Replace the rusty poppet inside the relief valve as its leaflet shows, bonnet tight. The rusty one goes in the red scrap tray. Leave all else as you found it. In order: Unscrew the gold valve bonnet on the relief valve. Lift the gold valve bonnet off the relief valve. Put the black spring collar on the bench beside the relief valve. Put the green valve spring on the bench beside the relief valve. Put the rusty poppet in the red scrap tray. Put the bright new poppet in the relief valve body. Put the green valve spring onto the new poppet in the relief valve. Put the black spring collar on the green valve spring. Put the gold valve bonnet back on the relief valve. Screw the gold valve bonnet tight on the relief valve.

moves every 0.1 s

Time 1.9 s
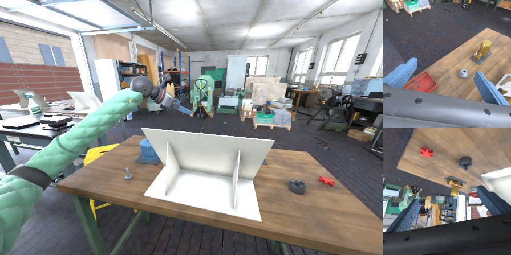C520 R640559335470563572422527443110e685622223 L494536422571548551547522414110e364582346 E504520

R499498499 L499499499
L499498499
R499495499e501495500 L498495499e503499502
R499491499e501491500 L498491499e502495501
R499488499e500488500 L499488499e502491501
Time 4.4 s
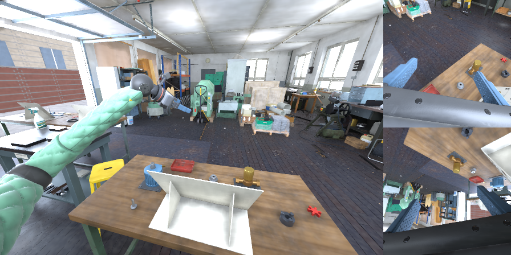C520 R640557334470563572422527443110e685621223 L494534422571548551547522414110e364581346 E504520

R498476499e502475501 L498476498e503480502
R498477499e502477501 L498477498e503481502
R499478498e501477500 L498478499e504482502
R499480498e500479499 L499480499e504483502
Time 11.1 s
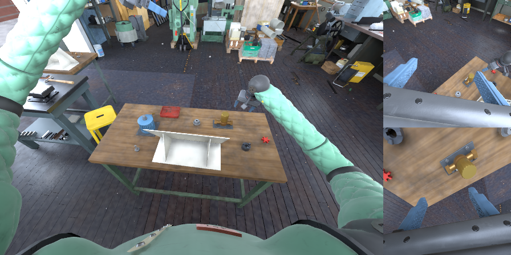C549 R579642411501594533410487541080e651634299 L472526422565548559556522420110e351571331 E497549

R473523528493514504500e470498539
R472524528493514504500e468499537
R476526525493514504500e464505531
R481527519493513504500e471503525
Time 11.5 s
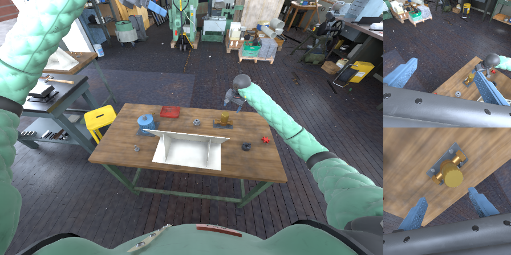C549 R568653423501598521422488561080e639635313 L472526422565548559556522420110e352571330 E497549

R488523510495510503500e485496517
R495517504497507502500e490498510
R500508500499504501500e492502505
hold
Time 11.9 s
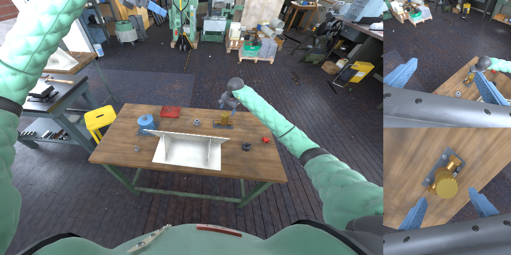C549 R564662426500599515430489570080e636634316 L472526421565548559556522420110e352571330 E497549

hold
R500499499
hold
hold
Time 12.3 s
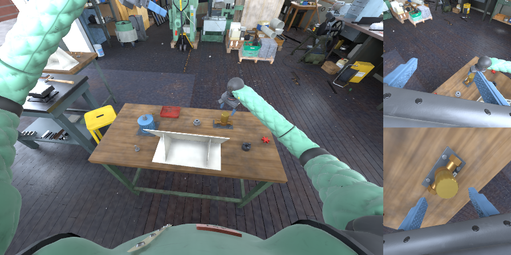C549 R564662426500599516430489570080e636634316 L472526422565548559556522420110e352571330 E497549

R500498498
hold
hold
R500505500495500500492
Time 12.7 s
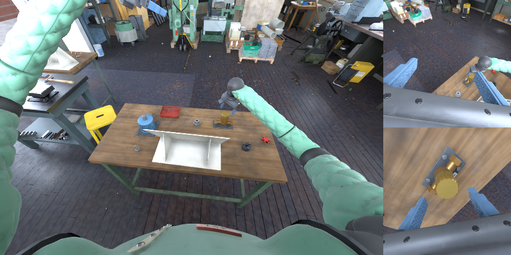C549 R564662426500599516430489570080e636634316 L472526422565548559556522420110e352571330 E497549

R499512501490500500500
R498518502489500500500
R499520501492500500500
R500521500495500500500
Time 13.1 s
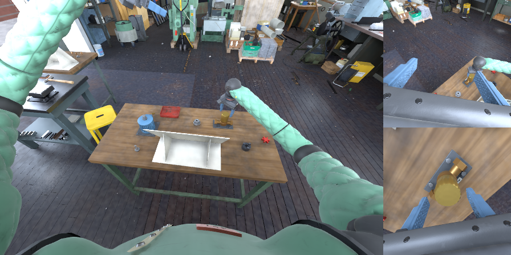C549 R564669427500600501430499571072e631635320 L472526422565548559556522420110e352571330 E497549

R501520499
R501518498
R500514498
R500508499
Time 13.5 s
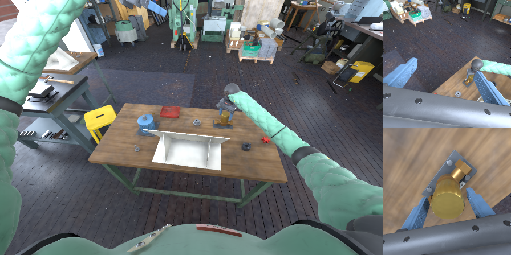C549 R564678427500600500430501571072e629637319 L472526421565548559556522420110e351571330 E497549

hold
hold
hold
hold
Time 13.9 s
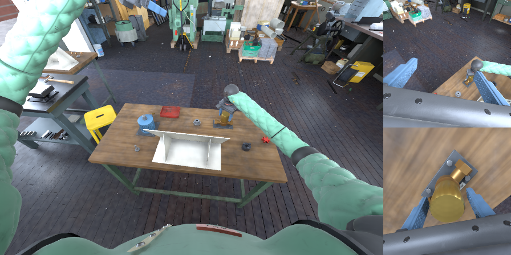C549 R564679427500600500430500571072e629637319 L472526422565548559556522420110e352571330 E497549

hold
R501498498
R501497498
hold
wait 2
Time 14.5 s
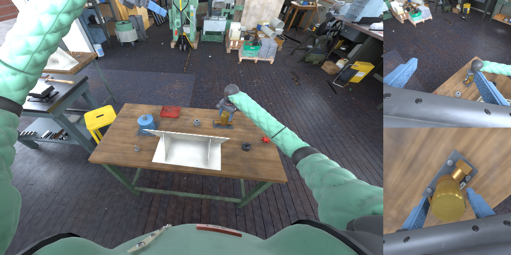C549 R564678427500600500430500571072e630637319 L472526422565548559556522420110e352571330 E497549

R500499499500500500470
R500499500
hold
hold
hold
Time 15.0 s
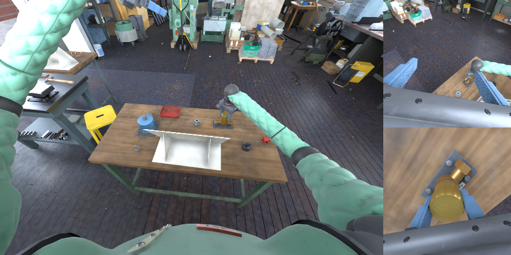C549 R564678427500600500430500571052e630637319 L472526422565548559556522420110e352571330 E497549

hold
R501498499500488500500
R501498499500466500500
R501498499500450500500
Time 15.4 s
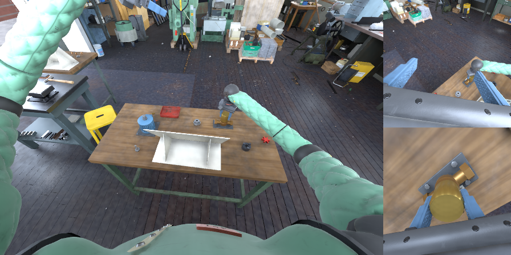C549 R564678427500600500411500545052e631634320 L472526421565548559556522420110e352571330 E497549

R501498498500445500500e506483511
R501498498500446500500
R501498498500445500500
R501498498500446500500
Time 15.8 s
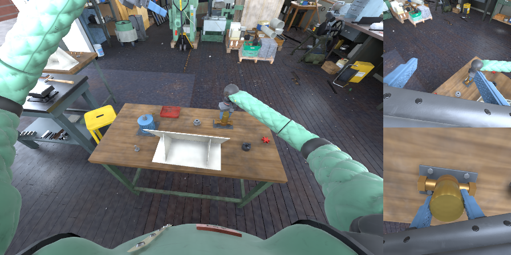C549 R564678427500600500406500466052e637626323 L472526422565548559556522420110e352571330 E497549

R501498498500446500500
R501498499500446500500e500487510
R501498499500445500500
R501498499500446500500
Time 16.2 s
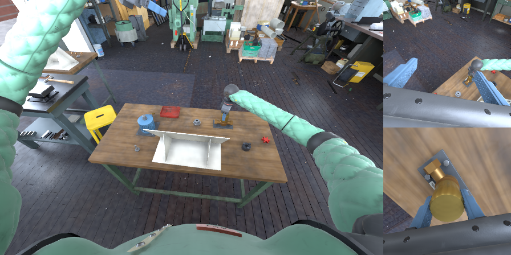C549 R564678427500600500461500408052e640619325 L472526421565548559556522420110e352571330 E497549

R501498499500447500500
R501498499500446500500
R501498499500446500500
R501498499500447500500
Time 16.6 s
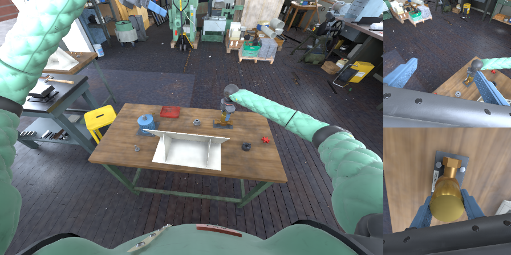C549 R564678427500600500539500408052e643613328 L472526422565548559556522420110e352571330 E497549

R501498499500445500500e496491509
R501498499500445500500
R501499499500445500500
R501499499500446500500
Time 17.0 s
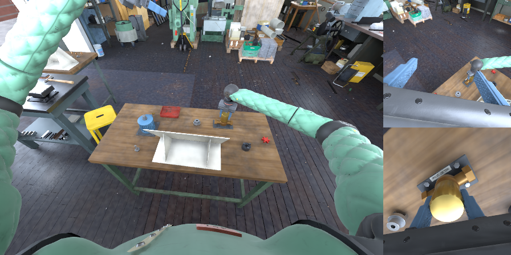C549 R564678427500600500594500465052e644607330 L472526422565548559556522420110e352571330 E497549

R501499499500446499500
R501499499500445499500
R501499499500445499500
R501499499500458499500
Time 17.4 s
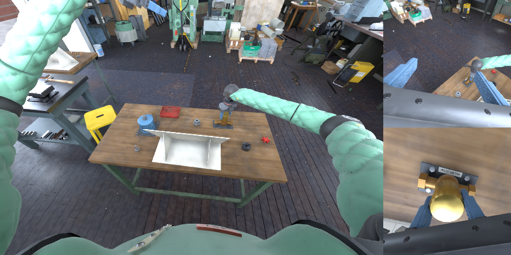C549 R564678427500600500590500543052e646602331 L472526422565548559556522420110e352571330 E497549

R501499499500480499500
hold
R501499499500499499500
hold
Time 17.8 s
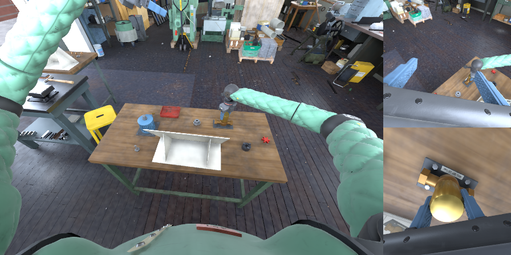C549 R564678427500600500585500552052e646601332 L472526422565548559556522420110e352571330 E497549

hold
R501499499500500499515
hold
hold
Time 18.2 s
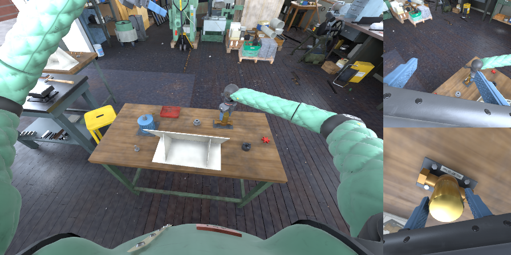C549 R564678427500600500585500552067e646601332 L472526421565548559556522420110e351571330 E497549

hold
R500498499500512500500
R499498499500533500500e490513502
R499499499500546500500
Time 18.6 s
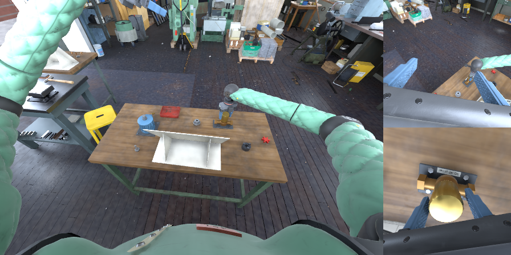C549 R564678427500600500597500523067e645602331 L472525421565548559556522420110e351571330 E497549

R500499498500550500500
R500498499501552500500
R500499499501551500500
R500499499500551500500
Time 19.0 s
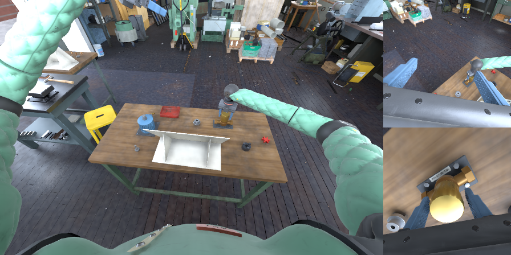C549 R564678427500600500586500448067e645607329 L472525421565548559556522420110e351571330 E497549

R500498499500550500500
R500498499500552500500
R500499498500552500500e488517499
R500499498500550500500
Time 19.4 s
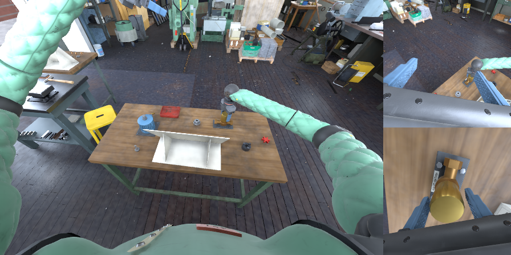C549 R564678427500600500525500403067e643612328 L472526421565548559556522420110e351571330 E497549

R500499499500551500500
R500498499501551499500
R499499499501551499500
R500498499500550500500
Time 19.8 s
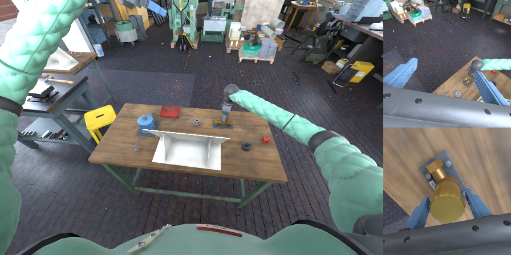C549 R564678427500600500450500413067e641618326 L472526421565548559556522420110e351571330 E497549

R500498499500551500500e485519499
R500499499500551500500
R499499499500551500500
R500498499501551499500
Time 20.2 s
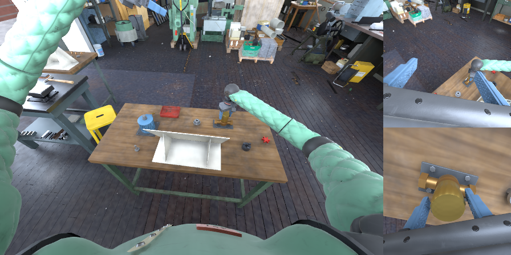C549 R564678427500600500404500474067e638625323 L472525421565548559556522420110e352571330 E497549

R500499498500551499500
R500499499500550500500e481519498
R500499499500551500500
R500499499500551499500
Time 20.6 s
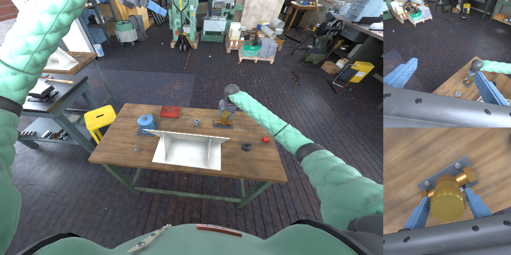C549 R564678427500600500413500549067e633633320 L472526422565548559556522420110e352571330 E497549

R500499499500550499500
R500499499501550500500e478519498
R499499498501551500500
R500499498500540499500
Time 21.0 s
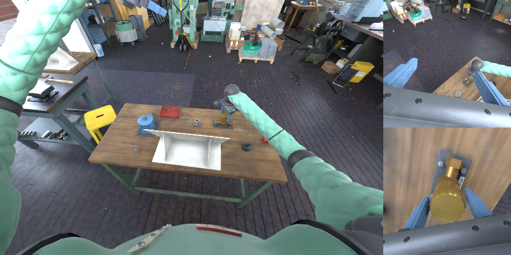C549 R564678427500600500469500595067e626641317 L472526422565548559556522420110e352571330 E497549

R500498499500519499500
hold
R500499499500500500500
hold
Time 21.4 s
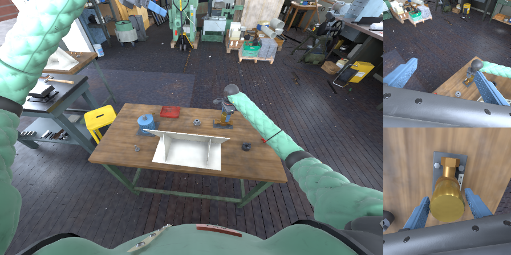C549 R564678427500600500478500598067e625642317 L472526422565548559556522420110e352571330 E497549

R500498499500500500475
Re497496507
hold
R501499499
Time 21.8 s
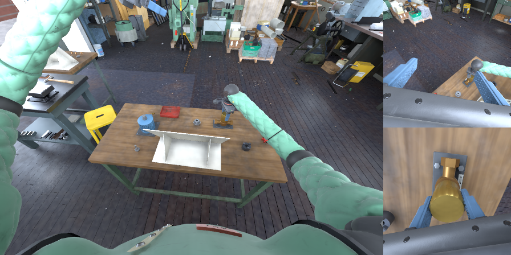C549 R564678427501600500478500598053e625642317 L472525422565548559556522420110e352571330 E497549

hold
hold
R501499499500488500500e505487509
R501499499500468500500
R501499499500454500500
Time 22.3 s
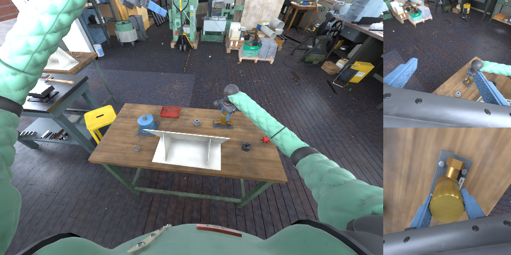C549 R564678427500600500450500586053e629637319 L472526422565548559556522420110e352571330 E497549

R501499499500449500500
R501498499500447500500
R501498499500448500500
R501498499500449500500
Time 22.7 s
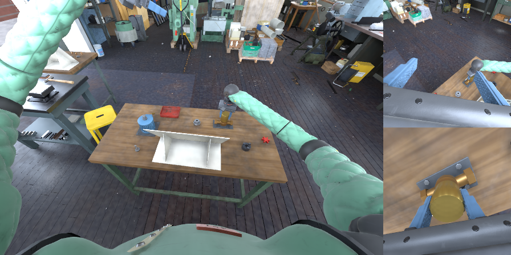C549 R564678427500600500403500526053e636629322 L472526422565548559556522420110e352571330 E497549

R501498499500449500500
R501498499500449500500
R501498499500450500500e499488510
R501498499500448500500
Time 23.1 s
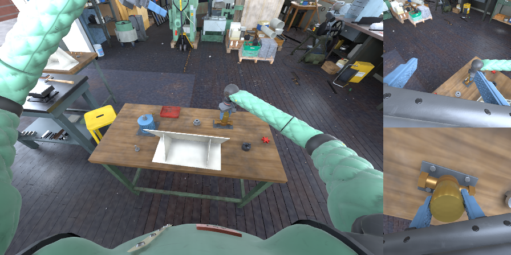C549 R564678427500600500413500451053e639622324 L472526422565548559556522420110e352571330 E497549

R501498499500448500500
R501498499500449500500
R501498499500449500500
R501498499500448499500
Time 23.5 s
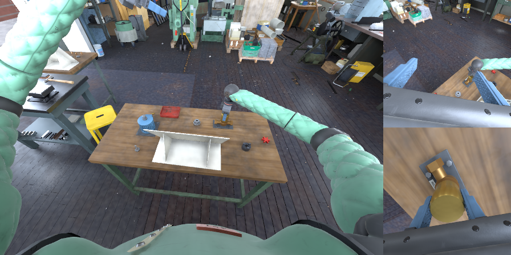C549 R564678427500600500472500404053e642615327 L472526422565548559556522420110e352571330 E497549

R501498499500448499500
R500498499500449499500
R501498499500448500500e495493509
R501498499500449500500
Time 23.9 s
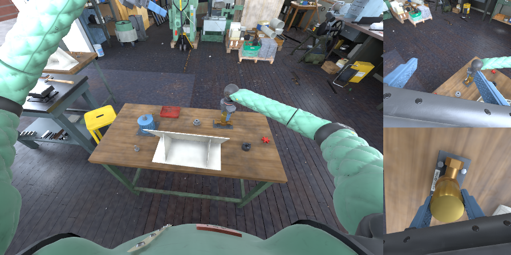C549 R564678427500600500547500412053e644610329 L472526421565548559556522420110e351571330 E497549

R501498499500448500500
R501498499500448500500
R501498499500449500500
R501498499500449500500
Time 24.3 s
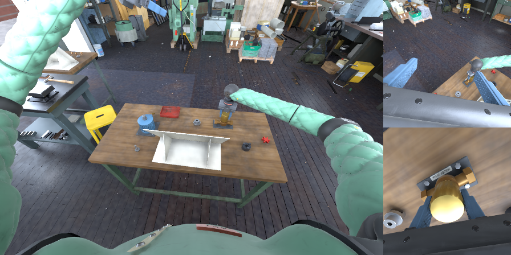C549 R564678427500600500596500471053e645605330 L472526421565548559556522420110e352571330 E497549

R501498499500450500500
R501498499500450500500
R501498499500449500500
R501498499500461500500
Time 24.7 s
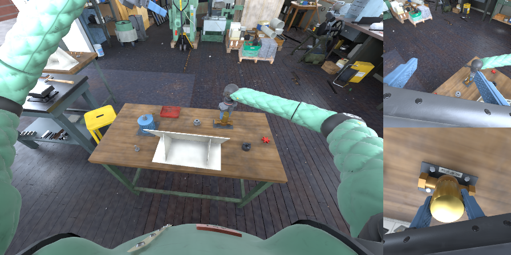C549 R564678427500600500590500544053e646600332 L472526421565548559556522420110e352571330 E497549

R501498499500482500500
hold
hold
R501498499500500500514
hold
